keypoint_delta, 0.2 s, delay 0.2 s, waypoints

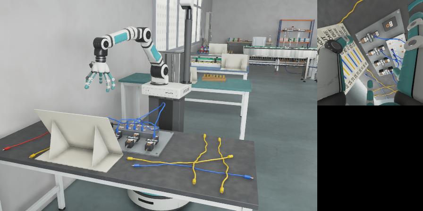R -341 350 1530, -7 100 -6, 99 6 -15, 136, tips 0 -75 147, 112 -36 130, 45 62 147, -45 62 147, -113 -36 129. Base. Camera 1499, 0 29 96, 100 -1 0

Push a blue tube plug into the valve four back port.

R619502475547506551455495457t500509500i500500500m489486500r511486500l500500500 B500500500
